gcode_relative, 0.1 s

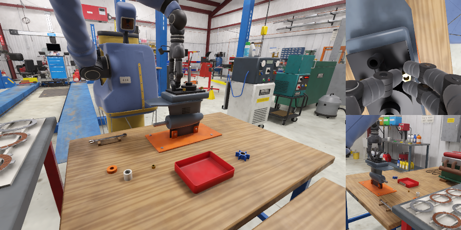R 558 88 273, -1 0 -100, -95 30 1, 0, tips 0 -13 176, 15 9 177, -15 10 178. Camera 1212 -310 384, -81 48 -33, 50 87 2

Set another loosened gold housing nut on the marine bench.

G91 G1 X-0.9 Y0.1 Z7.5 A0.0 B0.0 C0.0 S0.2
